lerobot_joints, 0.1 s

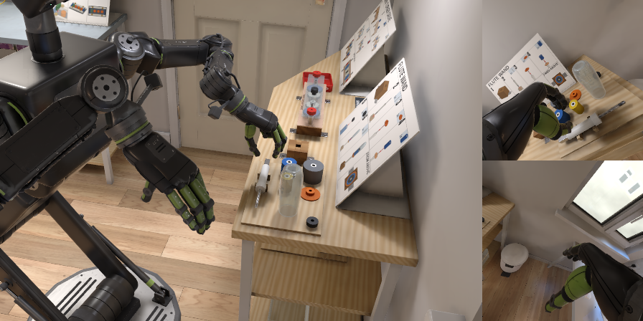R joints 104 53 -70 115 -102 97 -121, 461 -205 1106, 0 0 -100, 100 0 0, 96, tips 15 -12 123, 21 106 124, 4 106 125, -13 107 122, -28 104 102. L joints 58 66 -61 137 34 -87 77, 441 261 920, 19 4 -98, -96 -21 -19, 33, tips 15 -23 124, 24 -70 125, 6 -71 125, -10 -40 66, -22 -39 60. Torso joints 363. Base. Camera 786 -693 1623, -32 74 -59, 91 42 3
{"right_j1.pos": 104.0, "right_j2.pos": 52.6, "right_j3.pos": -70.4, "right_j4.pos": 114.7, "right_j5.pos": -102.0, "right_j6.pos": 96.6, "right_j7.pos": -121.0, "right_grip.pos": 100, "right_thumb_x.pos": 14.9, "right_thumb_y.pos": -12.0, "right_thumb_z.pos": 123.1, "right_index_x.pos": 21.1, "right_index_y.pos": 105.6, "right_index_z.pos": 124.2, "right_middle_x.pos": 3.9, "right_middle_y.pos": 106.3, "right_middle_z.pos": 125.3, "right_ring_x.pos": -12.6, "right_ring_y.pos": 106.7, "right_ring_z.pos": 121.6, "right_little_x.pos": -28.1, "right_little_y.pos": 104.3, "right_little_z.pos": 102.2, "left_j1.pos": 57.7, "left_j2.pos": 66.5, "left_j3.pos": -60.9, "left_j4.pos": 136.8, "left_j5.pos": 33.6, "left_j6.pos": -87.5, "left_j7.pos": 76.6, "left_grip.pos": 34, "left_thumb_x.pos": 15.1, "left_thumb_y.pos": -22.7, "left_thumb_z.pos": 124.3, "left_index_x.pos": 23.8, "left_index_y.pos": -70.3, "left_index_z.pos": 125.4, "left_middle_x.pos": 5.8, "left_middle_y.pos": -70.6, "left_middle_z.pos": 125.1, "left_ring_x.pos": -10.0, "left_ring_y.pos": -40.0, "left_ring_z.pos": 66.1, "left_little_x.pos": -21.5, "left_little_y.pos": -39.2, "left_little_z.pos": 59.8, "t1.pos": 363.3, "forward.pos": 0.0, "left.pos": 0.0, "turn_left.pos": 0.0}

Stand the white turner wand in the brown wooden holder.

{"right_j1.pos": 104.0, "right_j2.pos": 52.6, "right_j3.pos": -70.4, "right_j4.pos": 114.7, "right_j5.pos": -102.0, "right_j6.pos": 96.6, "right_j7.pos": -121.0, "right_grip.pos": 100, "right_thumb_x.pos": 14.9, "right_thumb_y.pos": -12.0, "right_thumb_z.pos": 123.1, "right_index_x.pos": 21.1, "right_index_y.pos": 105.6, "right_index_z.pos": 124.3, "right_middle_x.pos": 3.9, "right_middle_y.pos": 106.3, "right_middle_z.pos": 125.3, "right_ring_x.pos": -12.6, "right_ring_y.pos": 106.7, "right_ring_z.pos": 121.6, "right_little_x.pos": -28.1, "right_little_y.pos": 104.3, "right_little_z.pos": 102.2, "left_j1.pos": 52.1, "left_j2.pos": 65.2, "left_j3.pos": -64.2, "left_j4.pos": 137.1, "left_j5.pos": 24.7, "left_j6.pos": -86.5, "left_j7.pos": 80.8, "left_grip.pos": 27, "left_thumb_x.pos": 15.1, "left_thumb_y.pos": -24.7, "left_thumb_z.pos": 124.3, "left_index_x.pos": 23.8, "left_index_y.pos": -68.3, "left_index_z.pos": 125.4, "left_middle_x.pos": 5.8, "left_middle_y.pos": -69.6, "left_middle_z.pos": 125.1, "left_ring_x.pos": -10.0, "left_ring_y.pos": -40.0, "left_ring_z.pos": 65.1, "left_little_x.pos": -20.5, "left_little_y.pos": -39.2, "left_little_z.pos": 59.8, "t1.pos": 363.3, "forward.pos": 0.0, "left.pos": 0.0, "turn_left.pos": 0.0}
